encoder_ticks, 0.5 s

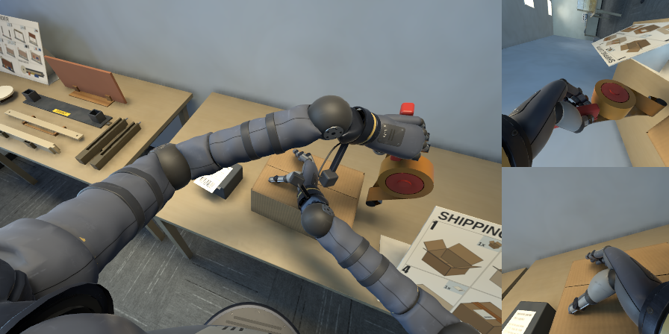R joints 18 23 -53 107 -29 -50 122, 550 -1 156, 52 67 -53, 84 -52 17, 96, tips 15 -13 123, 21 105 125, 4 107 126, -12 107 121, -28 104 102. L joints 60 4 -65 94 54 -45 -43, 507 -230 326, 59 -44 -68, 35 90 -27, 16, tips 15 -29 124, 21 -60 125, 5 -60 126, -12 -59 122, -27 -58 109. Torso joints 751. Base. Head 12 53. Camera 122 15 694, 59 12 -79, 20 -98 0
2255,2305,1440,3262,1724,1482,3436,96,15,-13,123,21,105,125,4,107,126,-12,107,121,-28,104,102,2729,2090,1313,3119,2666,1542,1564,16,15,-29,124,21,-60,125,5,-60,126,-12,-59,122,-27,-58,109,751,0,0,2048,2180,2647

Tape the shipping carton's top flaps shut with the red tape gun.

2244,2301,1443,3226,1710,1516,3454,96,5,-14,121,21,105,124,4,107,125,-13,106,122,-31,91,107,2660,2127,1289,3178,2596,1559,1588,1,19,-68,106,19,-34,113,5,-50,121,-12,-54,120,-26,-57,109,750,0,0,2048,2181,2647
